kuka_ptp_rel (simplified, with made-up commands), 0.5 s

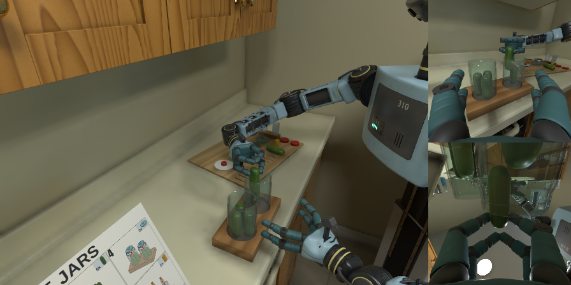R joints 55 41 -70 77 -23 71 -10, 467 -37 190, -26 97 -2, -97 -26 0, 23, tips 18 -20 131, 19 20 131, -19 6 127, -19 -6 127. L joints -5 73 -39 121 23 27 114, 406 129 137, 53 -85 0, -85 -53 0, 112, tips 19 66 131, 19 -66 131, -19 -66 131, -19 66 131. Torso joints 807. Base. Camera 576 637 622, 1 -89 -46, -100 0 -3

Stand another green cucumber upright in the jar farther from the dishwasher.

R: PTP_REL {A1 -0.24, A2 -0.22, A3 -0.01, A4 -0.39, A5 -0.10, A6 0.13, A7 -0.32}
R: GRIP(8.5)
R: SET_thumb({thumb_x 0.0, thumb_y -2.2, thumb_z 1.6})
R: SET_index({index_x 0.0, index_y 3.2, index_z 1.6})
R: SET_ring({ring_x 0.0, ring_y -1.4, ring_z 0.9})
